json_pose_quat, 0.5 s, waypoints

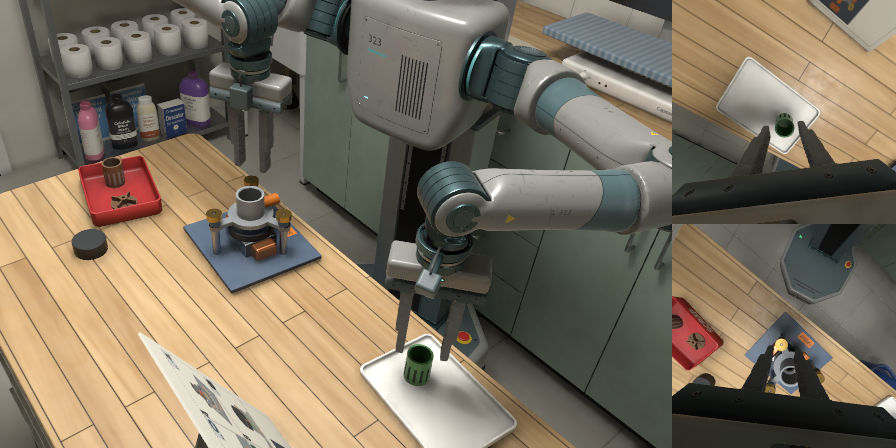R 499 -46 145, 1 0 -100, -31 95 0, 38. L 602 392 77, -1 0 -100, 46 -89 0, 52. Camera 1188 658 777, -63 -47 -62, -63 78 5
{"right": {"position": [0.499, -0.046, 0.145], "rotation": [0.003, -0.156, 0.988, -0.001], "gripper": 0.038}, "left": {"position": [0.602, 0.392, 0.077], "rotation": [0.000, 0.972, 0.237, -0.003], "gripper": 0.052}}

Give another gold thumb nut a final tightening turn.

{"right": {"position": [0.496, -0.054, 0.100], "rotation": [0.002, -0.211, 0.978, -0.002]}, "left": {"position": [0.602, 0.393, 0.076], "rotation": [-0.001, 0.972, 0.237, -0.003]}}
